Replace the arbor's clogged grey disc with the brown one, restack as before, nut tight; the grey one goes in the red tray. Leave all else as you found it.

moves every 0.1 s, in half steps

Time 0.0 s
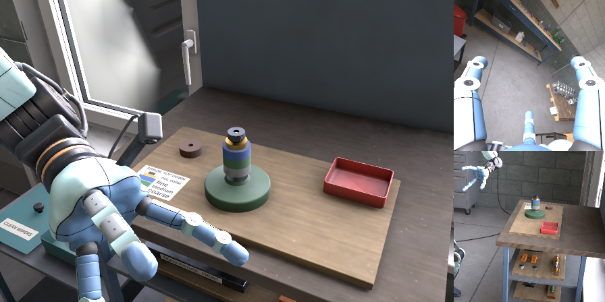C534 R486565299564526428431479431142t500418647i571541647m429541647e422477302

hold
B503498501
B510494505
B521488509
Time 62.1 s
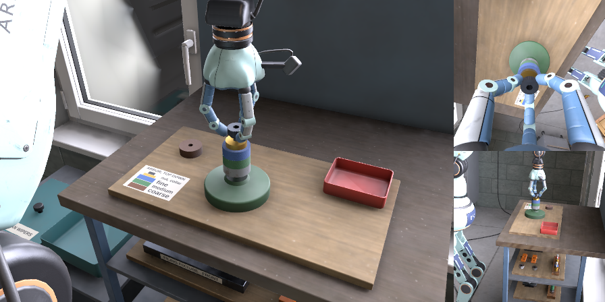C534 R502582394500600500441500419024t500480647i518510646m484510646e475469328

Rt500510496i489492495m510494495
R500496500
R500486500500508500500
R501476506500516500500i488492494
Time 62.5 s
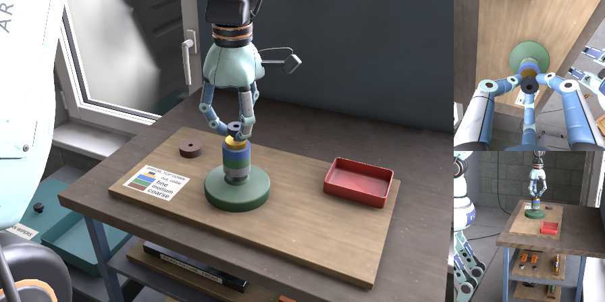C534 R502581394500600500439500421025t500479647i519510647m484510646e475469327

R503482525500524500500
R504496545500530500500
R504516564500532500500t500511495i486491493m511493494
R506532574500534500500t500513495i485490492m513492493
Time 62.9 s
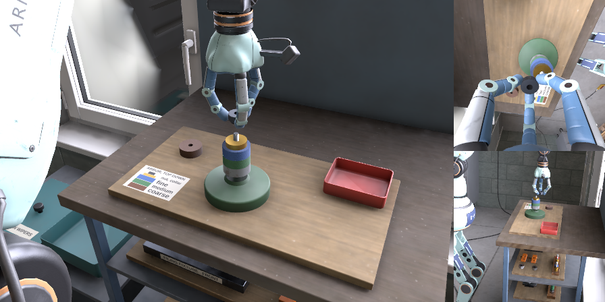C534 R502580403500600500424500435025t500479647i519510647m484510646e476473333

R508544575500534500500t500514494i483490491m514491492
R507552571502532500500
R504560562502534500500
R506566556502534500500i483489491
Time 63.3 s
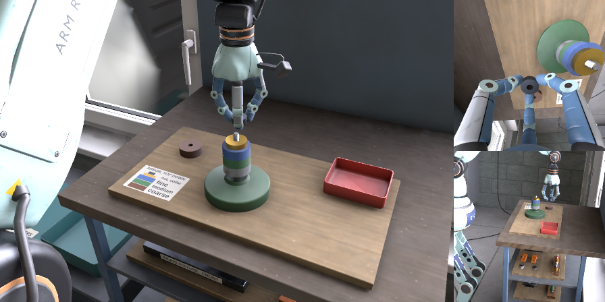C534 R503591418500600499410500457024t500480647i519511647m484509646e479485347

R506574546502534500500
R503578535502534500500
R502570523502532498500
R500556512500530498500
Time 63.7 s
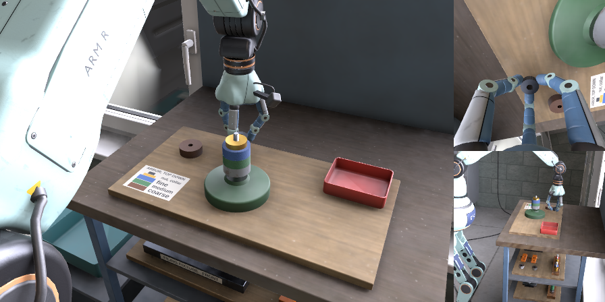C534 R504607426500600500402500481024t500480647i519511647m484509646e482497357

R499540504500526500500
R500524500502520500500t500509496i489493494m509494495
R500510500502512500500t500503499i496497499m503498499
R500506500t500499500i501501500m499500500
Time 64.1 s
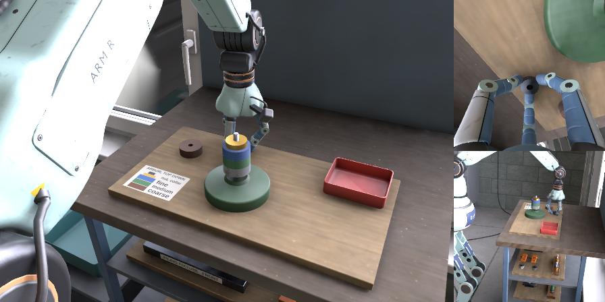C534 R504613427500600500400500496025t500480647i519510646m483509646e483501359

Rt500497500i502502500m498501500
Rt500495500i504503500m496502500
Rt500491500i507505500m492504500
Rt500491501i507505501m491505501
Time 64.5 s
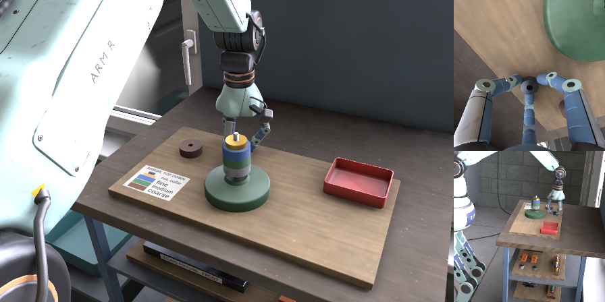C534 R504613427500600500400500497031t500476646i521512645m481511646e483501359

Rt500491501i507505502m491505501
R500486498t500493501i506505502m492505501
R500462498t500490501i510506502m490506501
R500432492t500490500i510506500m490506500
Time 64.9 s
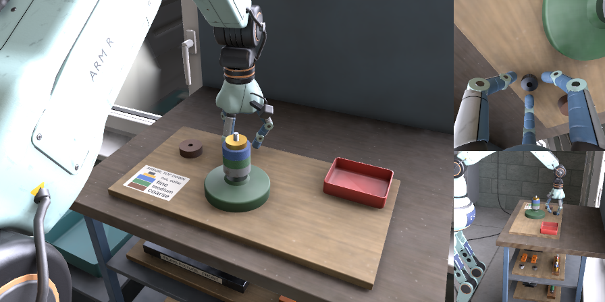C534 R504611427500600500400500497048t500468647i527516647m472516646e482499358

R497412483t500494500i506503499m494503500
R496404467m498501500
R495408450
R495420432
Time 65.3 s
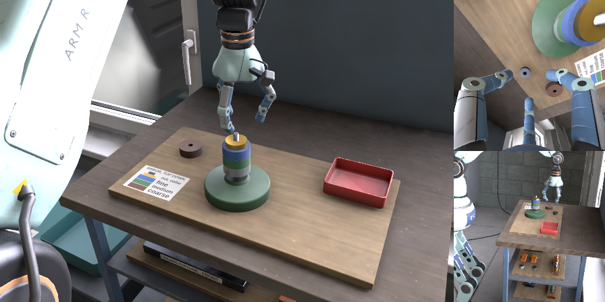C534 R504590420500600501400500496063t500460647i534520646m466520646e479485347

R493434419
R493450409
R491466407498498500500
R494486424
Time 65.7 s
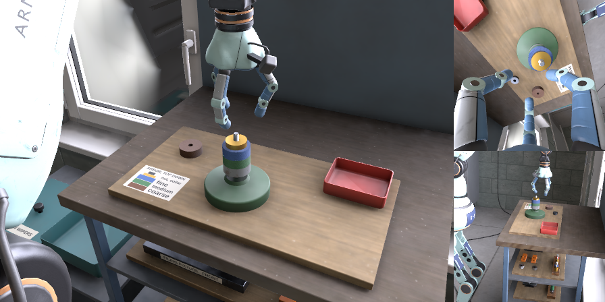C534 R502578401500600501400500496063t500460647i534520646m466520646e475471331

R496502446
R497508473
hold
hold
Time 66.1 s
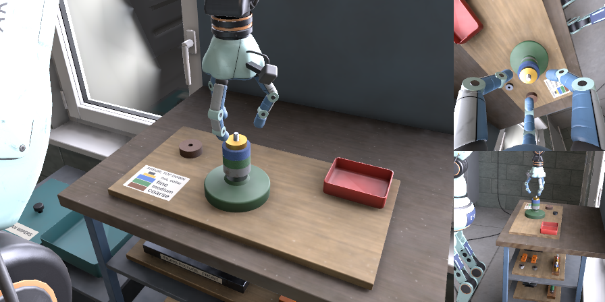C534 R501579393500600500400500496063t500460647i534520646m466520646e474468326

R502518500
R500540500
R500558502
R500564502500502500500t500505500i496498500m504498500
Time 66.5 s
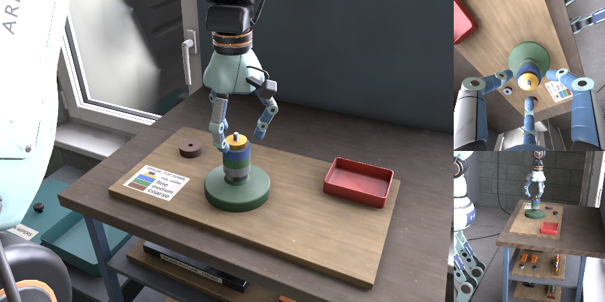C534 R501586394500600500400500496063t500460647i534520646m466520646e476471330

R500556500
R500542498t500505500i496498500m504498500
R500522498t500505500i496498500m504498500
R500506500500498500500t500505500i496498500m504498500
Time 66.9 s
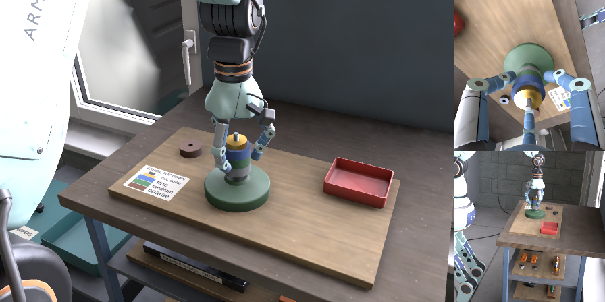C534 R502596393500600500400500496052t500467647i530518646m470517646e478474334

Rt500502500i497498500m504498500
Rt500499500i497498500m504498500
Ri497498501m499500500
Ri499499501m499500500
R500498500t500507498i495497498m507496498
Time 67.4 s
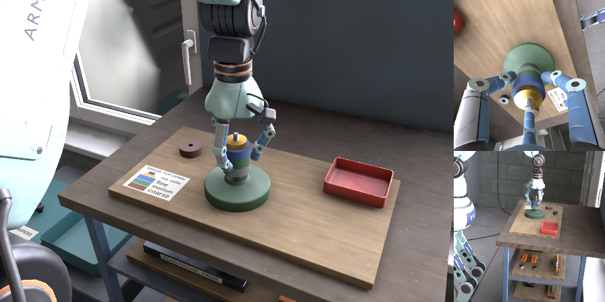C534 R502596394500600500400500496049t500467647i527516647m472516647e478474334

R500486500t500512496i489493495m514492495
R500470500t500515495i484491493m518490493
R500454500m517490493
R500444500m516490493
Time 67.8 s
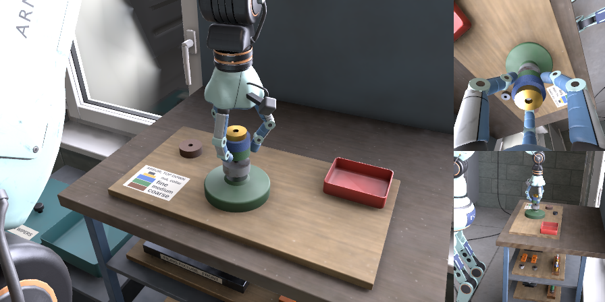C534 R502590394500600500400500496044t500469646i526515646m474516646e476472331

R500444500
R502448500
R516462503
R533482506
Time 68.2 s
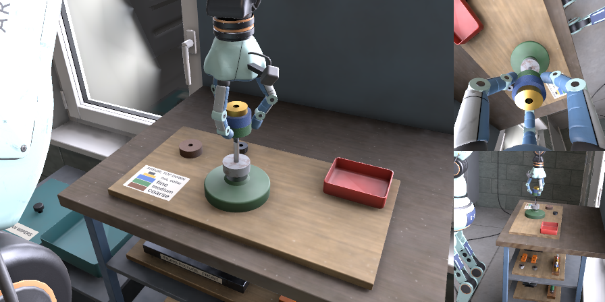C534 R503579394500600500400500496044t500469646i526515646m474516646e475469327

R557514511
R570540515
R573560514
R565572512
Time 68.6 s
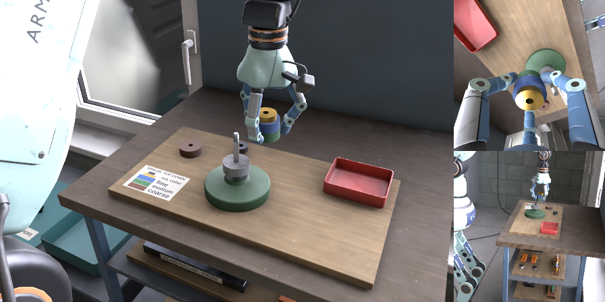C534 R515584396499600500400499496044t500469646i526515646m474516646e482475333

R555584509
R543588508
R528584505
R514574503
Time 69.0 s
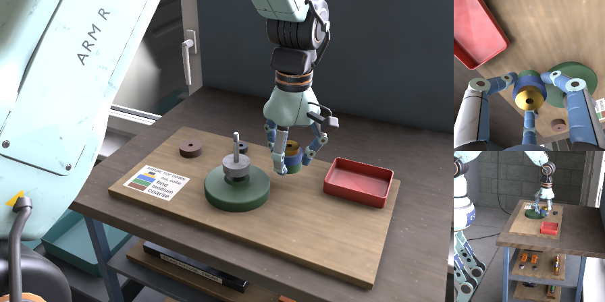C534 R526605399499600499400499496044t500469646i526515646m474516646e491486342

R506554501
R502532500t500510497i488494495m512492495
R500514498t500503499i496498499m504497499
R500502500500502500500t500499500i501500500m499501500
